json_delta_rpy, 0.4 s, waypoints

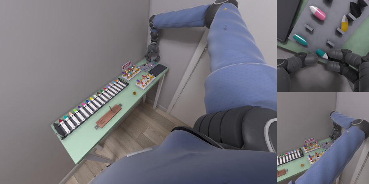R 898 -554 14, 3 -2 -100, 68 73 0, 19, tips 0 -21 158, 15 20 160, -15 20 160. Base. Camera 127 -40 572, 58 -27 -77, -42 -91 0

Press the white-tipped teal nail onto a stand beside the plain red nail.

{"arm": {"position": {"x": 1.5, "y": 1.4, "z": 0.6}, "rotation": {"roll": -0.6, "pitch": -0.1, "yaw": 9.4}, "grip": 0.03, "thumb": {"thumb_x": 0.0, "thumb_y": 7.4, "thumb_z": -0.1}, "index": {"index_x": 0.0, "index_y": -8.1, "index_z": 0.0}, "middle": {"middle_x": 0.0, "middle_y": -8.6, "middle_z": 0.0}}}
